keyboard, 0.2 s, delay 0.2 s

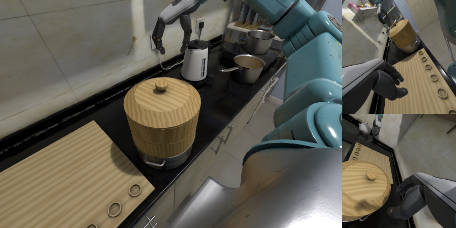R 5 192 462, -2 100 1, -99 -2 -10, 46, tips 15 16 124, 21 77 125, 4 78 125. L -387 295 -11, 0 100 0, -39 0 -92, 19, tips 15 -30 125, 21 -64 126, 4 -64 125. Base. Head -46 46. Camera 545, 0 72 70, 100 0 0

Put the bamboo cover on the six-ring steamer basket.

-
